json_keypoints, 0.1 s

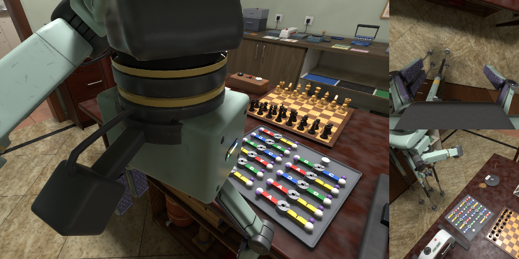R 385 -273 259, 0 0 -100, 0 -100 0, 120. Base. Camera 288 -345 461, 72 42 -56, 51 -86 1
{"arm": {"points": [385.3, -272.4, 379.3, 385.5, -202.5, 259.3, 385.5, -342.5, 259.4]}, "base": [0.0, 0.0, 0.000]}

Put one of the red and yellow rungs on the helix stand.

{"arm": {"points": [385.6, -272.6, 379.4, 385.6, -202.6, 259.4, 385.5, -342.6, 259.4]}, "base": [49.5, -15.2, 0.000]}
